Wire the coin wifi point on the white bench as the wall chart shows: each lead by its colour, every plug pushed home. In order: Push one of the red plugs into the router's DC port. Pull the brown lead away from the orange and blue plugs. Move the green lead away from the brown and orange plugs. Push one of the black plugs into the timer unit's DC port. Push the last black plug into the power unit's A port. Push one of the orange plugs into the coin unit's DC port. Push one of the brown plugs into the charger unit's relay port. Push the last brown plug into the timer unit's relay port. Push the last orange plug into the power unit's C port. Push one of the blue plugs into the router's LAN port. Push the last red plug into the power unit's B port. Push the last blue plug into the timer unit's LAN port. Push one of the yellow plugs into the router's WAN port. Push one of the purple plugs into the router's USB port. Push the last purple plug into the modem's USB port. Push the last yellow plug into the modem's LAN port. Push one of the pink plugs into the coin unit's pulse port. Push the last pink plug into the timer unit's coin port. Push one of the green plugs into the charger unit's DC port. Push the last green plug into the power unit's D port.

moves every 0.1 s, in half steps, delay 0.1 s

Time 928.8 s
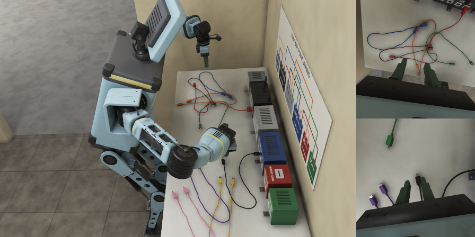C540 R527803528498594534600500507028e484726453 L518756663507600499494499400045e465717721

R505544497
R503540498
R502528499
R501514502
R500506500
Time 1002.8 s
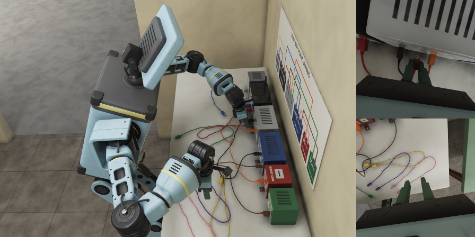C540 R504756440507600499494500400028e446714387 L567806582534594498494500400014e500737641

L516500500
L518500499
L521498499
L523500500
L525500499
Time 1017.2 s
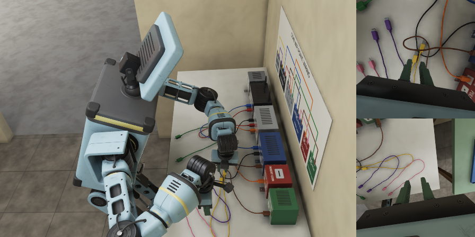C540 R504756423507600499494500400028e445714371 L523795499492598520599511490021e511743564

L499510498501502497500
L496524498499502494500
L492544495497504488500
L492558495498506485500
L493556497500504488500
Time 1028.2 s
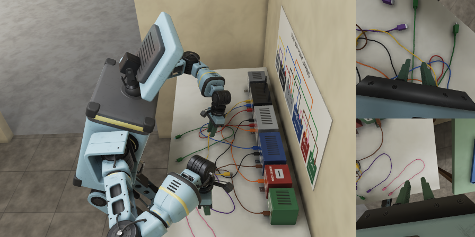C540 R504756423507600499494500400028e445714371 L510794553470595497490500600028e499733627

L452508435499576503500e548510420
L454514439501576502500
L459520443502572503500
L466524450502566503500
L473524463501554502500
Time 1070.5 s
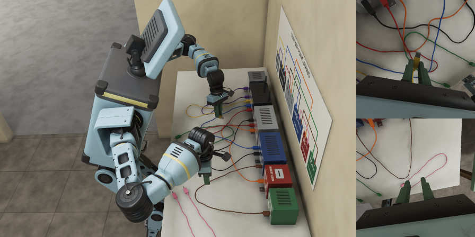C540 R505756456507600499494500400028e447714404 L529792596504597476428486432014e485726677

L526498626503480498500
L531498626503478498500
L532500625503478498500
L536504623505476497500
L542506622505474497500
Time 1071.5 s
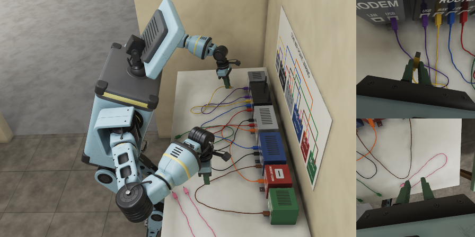C540 R505756456507600499494500400028e447714404 L551795661518598488467494406014e470723687

L557528568506470499500
L552532544506474499500
L547536521505478497500
L541532506503484498500
L534522498502490499500
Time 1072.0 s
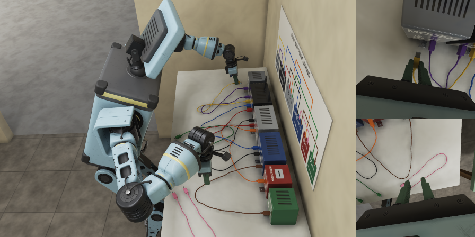C540 R505756456507600499494500400028e447714404 L566804675521598497492499400014e480728680

L521512497502494499500
L511504498
L504500500
hold
hold
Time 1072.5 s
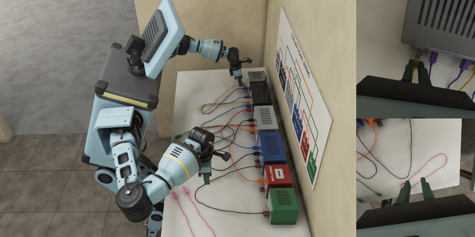C540 R505756456507600499494500400028e447714404 L569806675522598499495500400014e484729678

L504500500501502502500
L510500501
L514500501
L515500498
L520500498
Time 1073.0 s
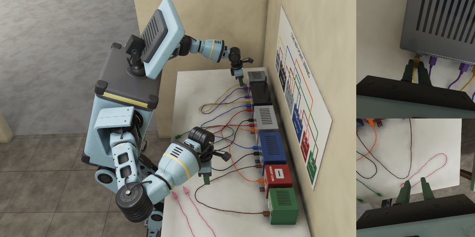C540 R505756456507600499494500400028e447714404 L572806674521598499494500400014e486730676

L523500500
L528500500500500500500
L530500499
L528500500
L519500500
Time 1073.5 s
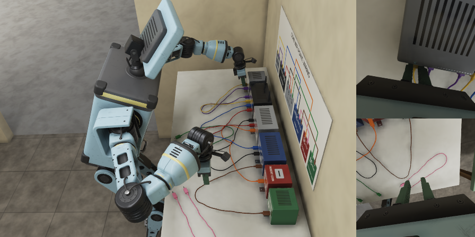C540 R505756456507600499494500400028e447714404 L575806674518598498493500400014e491731671

L508500502
L501500502e486490515
L498500501
hold
hold
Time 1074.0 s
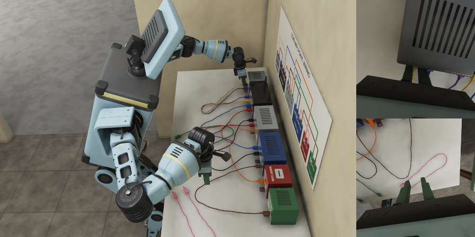C540 R506756456507600499494500400028e447714404 L575806674520598499494500400014e490730673

hold
R498506504500492500500 L500500500499500498514
R493514509501480497500 L500498500
R486528520501464495500 L494488501
R481540527502448492500 L488474500
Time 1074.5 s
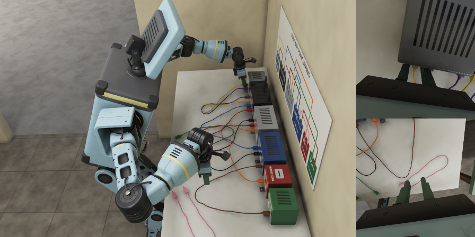C540 R504761459510600501514500401028e446715404 L574804675521598498494500400028e489729674

R476550533502434492500 L475456496
R474554539505428492500 L463442489501500502500
R471556541507424491500 L448436475499500503500
R471556541509424492500 L436438459499500505500
R469558542509424492500 L425438445
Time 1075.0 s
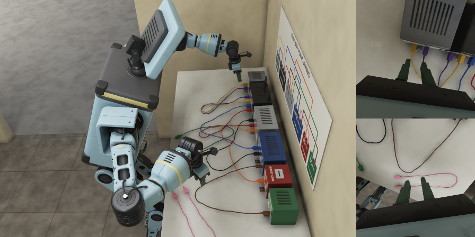C540 R496776470513598514573500432028e441718403 L561788668519598499494500400028e477722683

R471556541510424494500 L419440434500500507500
R468556540510422497500 L414442430500500507500e453474523
R466556541510424497500 L416442429500500507500
R466556541512424497500 L416440429498498508500
R465556539512424500500 L414444430499498510500
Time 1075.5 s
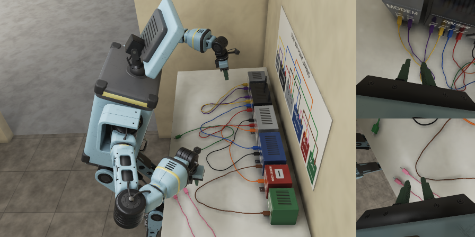C540 R488790480502596527600500490028e443722404 L541774651514599499494500400028e465717689

R469550535510430501500e541520510 L415440432501500509500
R473544530508440502500 L417442431498500508500
R480530521507456500500 L424446438498500508500
R485518514505472501500 L435452446500500507500
R492510507503484501500 L452468459
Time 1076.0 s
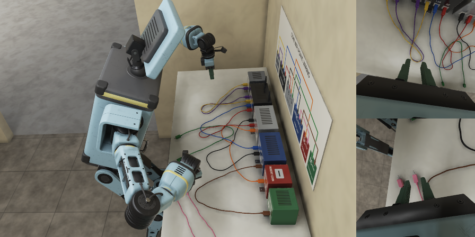C540 R482800487487594532592500539028e452727406 L519758634508600500495501400028e462714690

R498506504 L470480473
R499502503500498500500
L496498498499500503500
hold
hold
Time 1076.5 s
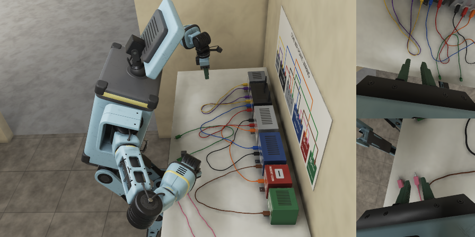C540 R482800488486594531591500541028e452728406 L516756632507600500495500400028e462713690

R501512497500502500500
R501526497
R499538498500502500500
R499544498500502500500
R497538499
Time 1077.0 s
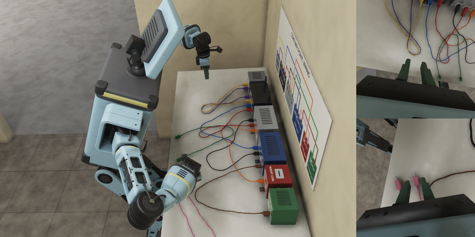C540 R482808487486594532592500540028e453730407 L516756632507600500495500400028e462713690

R500526500
R500514500
R500506500
R500502500
hold
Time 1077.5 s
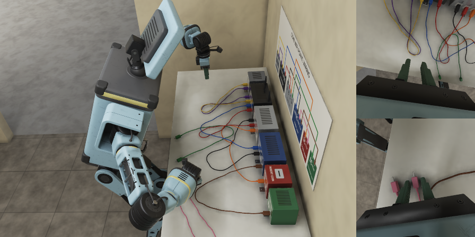C540 R482812487486594532592500540028e454732408 L516756632507600500495500400028e462713690

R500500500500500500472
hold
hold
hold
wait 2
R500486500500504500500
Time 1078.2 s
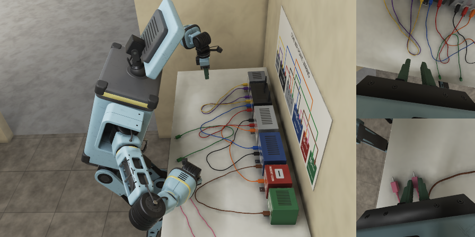C540 R482812487486594532592500540014e454732408 L516756632507600500495500400028e462713690

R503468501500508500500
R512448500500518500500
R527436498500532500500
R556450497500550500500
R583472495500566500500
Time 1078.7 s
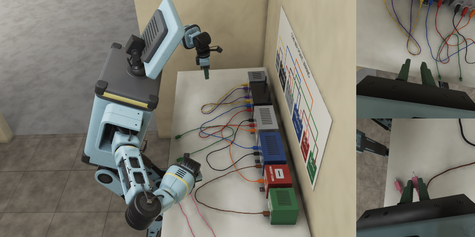C540 R486800487493594534598500522015e451727406 L516756632507600500495500400028e462713690

R601490493500576500500e527494507
R607496492499580498500e535500512
R606498490499580498500e540508516
R605500489499580498500 Le500494500
R607500488499580498500
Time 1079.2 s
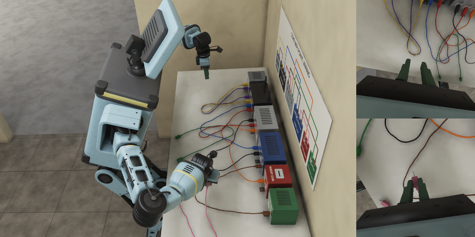C540 R513798485516594531588500453014e460728409 L516756632507600500495500400028e462713690

R607498488499582498500
R604500487499582498500
R601500486499580498500
R594502486499574498500
R585508487499564498500e556512543
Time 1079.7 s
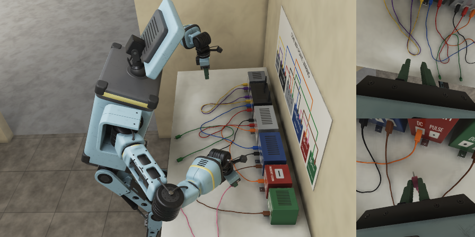C540 R541797481533594512532501405014e475733418 L516756632507600500495500400028e462713690

R568522490499550498500
R556530492499536498500
R542532496499524498500
R533524497499514498500
R521512499
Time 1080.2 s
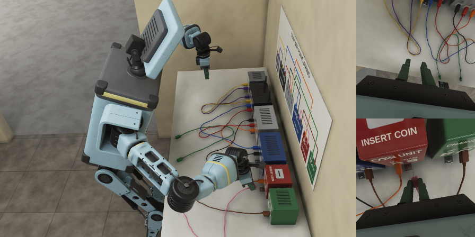C540 R557803479536593499496500400014e484738427 L516756632507600500495500400028e462713690

R512504500500502500500
hold
hold
hold
R497498499499500514500
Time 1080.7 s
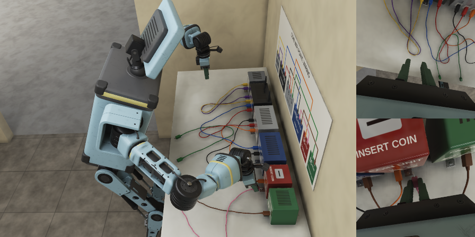C540 R559805479535594498494500400014e485738428 L516756632507600500495500400028e462712690

R497494499501500525500
R507494500502500520500
R516500500
R518500499
R518498499
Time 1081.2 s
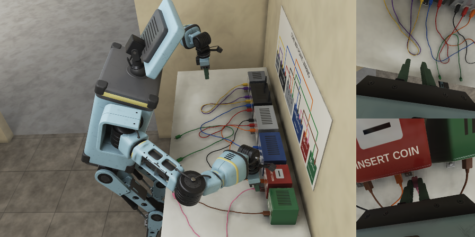C540 R562804479524597499494500400014e489737433 L516756632507600500495500400028e462712690

R522500498
R528500500
R531500498
R531500498e515494514
R527502498
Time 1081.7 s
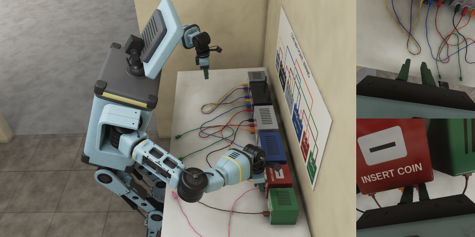C540 R566803479521598499494500400014e493737436 L515756632507600500494500400028e462713690

R520502498
R511502498
R502502499
R500502500
R500502500
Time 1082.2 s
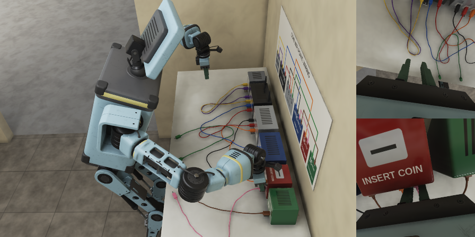C540 R566804479523597499494500400014e492737435 L516756632507600500495500400028e462713690

hold
hold
R500500500500500500514
hold
hold
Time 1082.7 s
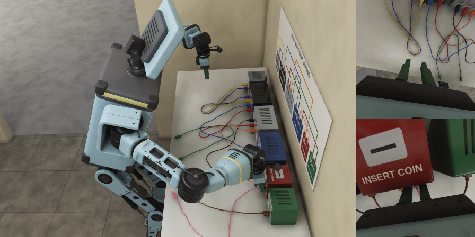C540 R566804479523597499494500400028e492737435 L516756632507600500495500400028e462713690

hold
hold
R496490500
R487474501
R471456499499494498500
R454448497499484498500
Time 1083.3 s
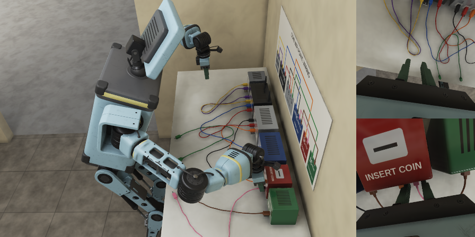C540 R564800479524597499494500400028e490735432 L516756632507600500495500400028e462713690

R430456493501466497500
R407470488501448495500e427476427
R389484482503434493500e407476423
R382490482506426494500
R379492484506422494500
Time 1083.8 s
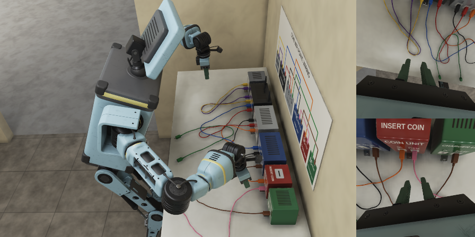C540 R541791476527596510537499407028e469729414 L516756632507600500495500400028e462713690

R377492485509420495500
R376492483509422495500
R375492481510422497500
R373492482511422498500
R373492482511422498500
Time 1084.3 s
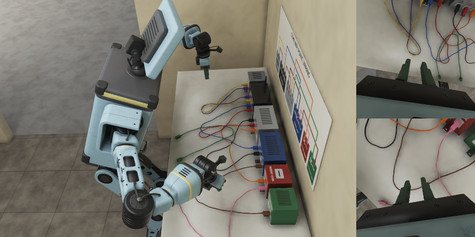C540 R508788471517593533589500455028e439721403 L516756632507600500495500400028e462713690

R375496481512422500500
R377502480512422500500
R389514482511428503500
R406524484509438504500e463492501
R435526488507454503500
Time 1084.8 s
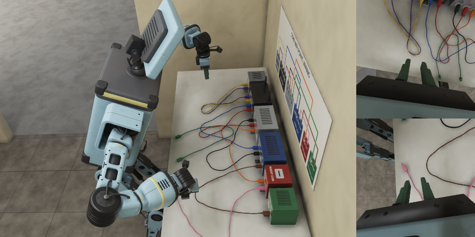C540 R476790466490590543598500521028e420715402 L516756632507600500495500400028e462713690

R460520491505470501500
R475514494503484501500
R489508497501492502500
hold
R500500500
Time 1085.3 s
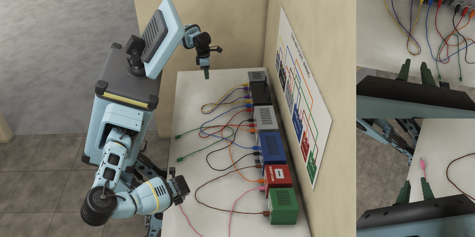C540 R468794464480588543591500541028e420715402 L516756632507600500495500400028e462713690

hold
hold
hold
B500505500
B500513500
B500521500
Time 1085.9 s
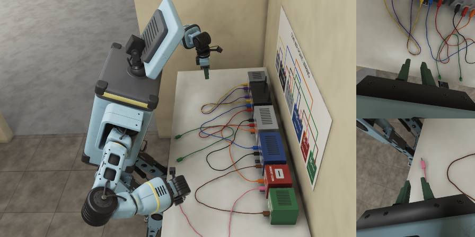C540 R468794466480588543591500541028e420715405 L516756633507600500495501400028e462713692

B500526500
B501528500
B501526500
B500520500
B500512500
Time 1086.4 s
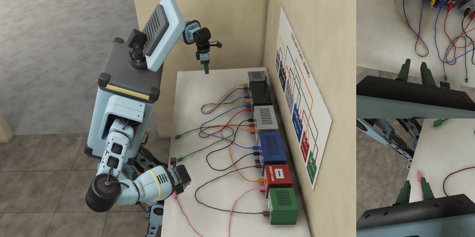C540 R469794480480588543591500541028e420715418 L517756648507600500495500400028e463713706

hold
R500502496
hold
hold
hold
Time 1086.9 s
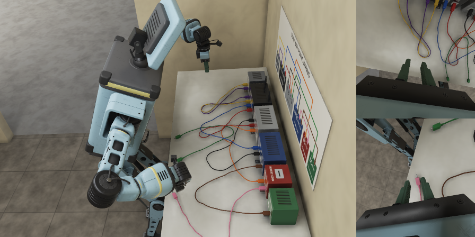C540 R469794481480588543591500541028e421715419 L517756648507600500495500400028e463713707

hold
hold
hold
R500512500496500498500
R500526500491500496500
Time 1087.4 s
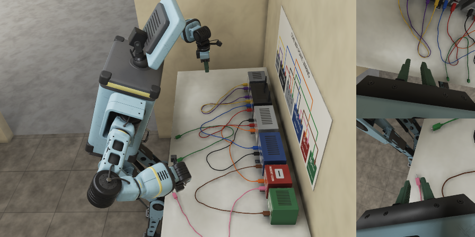C540 R469795481481589542591500541028e421715419 L517756648507600500495500400028e463713707

R501546502485498495500
R503560501483498491500
R502558499486498492500
R502546499
R500534500
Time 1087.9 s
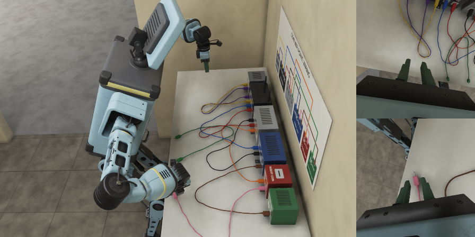C540 R469807481485594532591500542028e428719419 L517756648507600500495500400028e463713707

R500522500
R500512500
R500506500
hold
hold
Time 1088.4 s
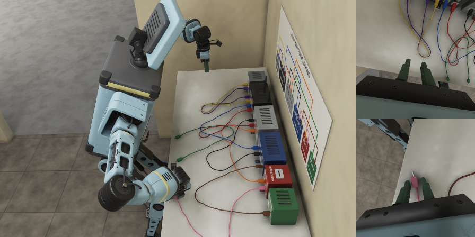C540 R469812481485594532591500542028e430720419 L517756648507600500495500400028e463713707

R500500500497500499472
hold
R500500500500500500500
hold
hold
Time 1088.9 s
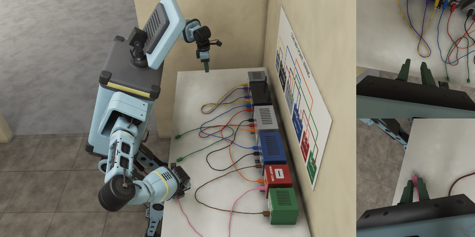C540 R469812481486594531591500542014e430720419 L517756648507600500495500400028e463713707

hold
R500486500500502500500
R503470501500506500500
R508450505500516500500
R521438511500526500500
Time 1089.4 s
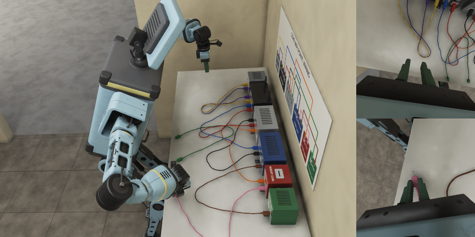C540 R470806481488594532593500537014e426718419 L517756648507600500495500400028e463713707

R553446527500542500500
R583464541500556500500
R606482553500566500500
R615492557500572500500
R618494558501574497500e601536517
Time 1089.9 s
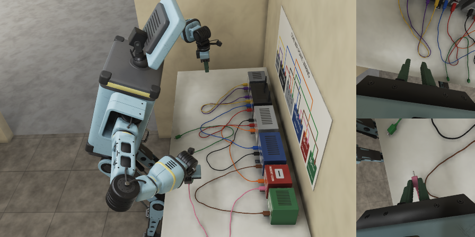C540 R496796494507594534598501478014e440723420 L517756648507600500495500400028e463713707

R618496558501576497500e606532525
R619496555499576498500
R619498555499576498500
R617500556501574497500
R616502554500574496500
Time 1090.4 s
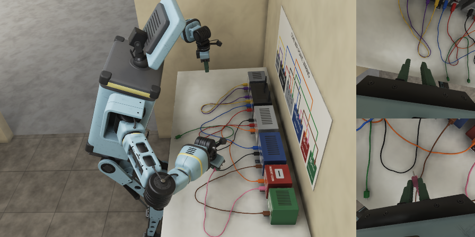C540 R524795508526593524567501425014e469733430 L517756648507600500495500400028e464713707

R613504554498574497500e604532580
R610508551499574498500e597528589
R597510542499564498500e578524584
R581516531499552498500e558522575
R565526515499540498500e539520558
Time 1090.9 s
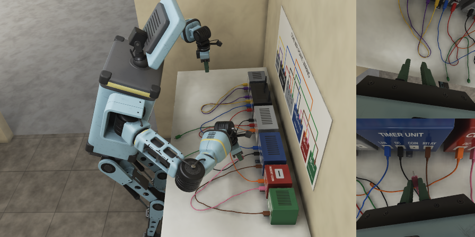C540 R551797520536593505512500401014e492740452 L517756648507600500495500400028e463712707

R550536505499530498500
R538534498499520498500
R530522496499512498500
R521512497
R511506498500502500500
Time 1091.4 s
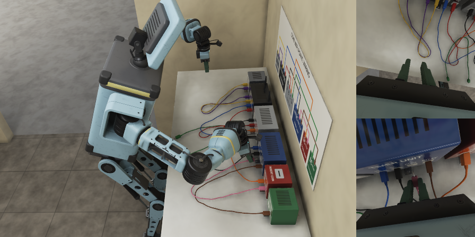C540 R562804521537593498495500400014e496744460 L517756648507600500495500400028e463713707

hold
R500500500
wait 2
R497500499500500512500
R495498499502500522500
R496496500502500527500
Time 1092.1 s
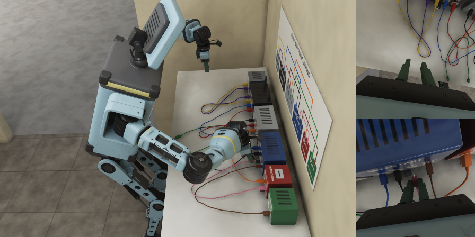C540 R562804521532595498494500400014e498743462 L517756648507600500495500400028e463713707

R497496499502500527500
R505498501501500518500
R515498498
R518500499
R518500499
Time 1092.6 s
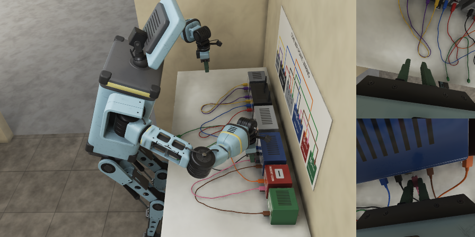C540 R563804520517599499494500400014e500742467 L517756648507600500495500400028e463713707

R522500498
R528498500
R537500499
R536502497
R527502498
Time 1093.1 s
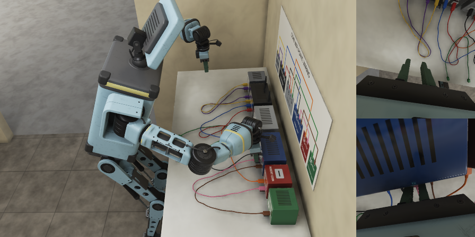C540 R568803520515599499494500400014e502742471 L517756648507600500495500400028e463713707

R520502498
R508502498e499494491
R499502498
R497502499
hold
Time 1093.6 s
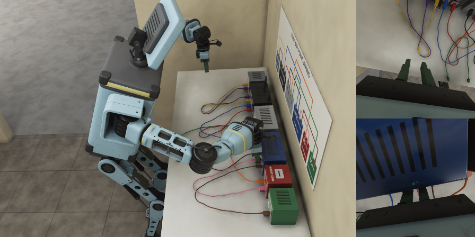C540 R568803520517599499495500400014e502741469 L517756648507600500495500400028e463713707

hold
hold
R497502499500500500514
hold
hold
